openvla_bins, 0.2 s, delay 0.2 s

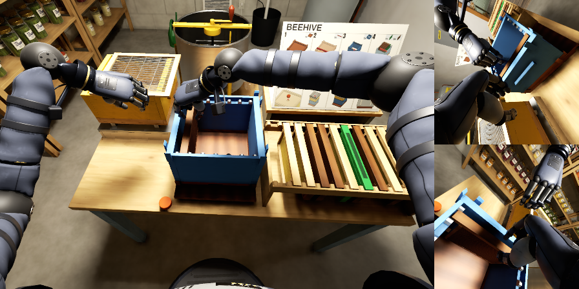R -82 -88 628, -3 43 90, -100 -8 0, 15, tips 16 26 125, 16 68 126, 7 43 69, -10 41 60, -22 40 55. L -250 -113 608, 1 20 98, -100 -3 2, 36, tips 15 -21 125, 21 -72 126, 4 -73 126, -12 -73 122, -27 -75 109. Base. Camera 701, 0 -59 -81

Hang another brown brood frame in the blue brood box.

164 133 121 128 130 127 38 128 128 128 128 128 128 128 128 129 128 128 129 128 128 129 128 128 128 128 128 128 96 128 128 128 128 128 128 128 128 128 128 128 128 128 128 128 128 128 128
